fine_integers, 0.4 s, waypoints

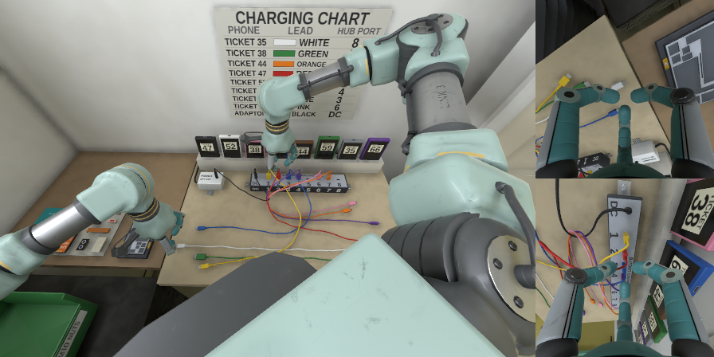R 460 -324 123, 4 -11 -99, 49 -87 12, 29, tips 0 -22 147, 18 11 147, -21 12 147. L 438 51 50, 0 0 -100, 53 85 0, 18, tips 0 18 132, 14 -8 132, -14 -8 131. Base. Head -33 50. Camera 92 -43 599, 54 -35 -77, -54 -84 0
45951,-32418,12256,29227,7631,225,2865,0,-2173,14724,1841,1060,14674,-2065,1225,14654,43755,5111,4969,-8710,-30150,51,1778,0,1788,13192,1434,-828,13166,-1405,-814,13127,0,0,0,-5748,8727

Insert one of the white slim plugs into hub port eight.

45071,-26614,16346,26970,13794,3473,2597,0,-2136,14732,1818,1061,14682,-1778,1020,14649,43584,4904,2472,-8669,-30164,53,2027,0,1856,13267,1618,-920,13281,-1564,-928,13220,-6,-1,2,-5738,8727
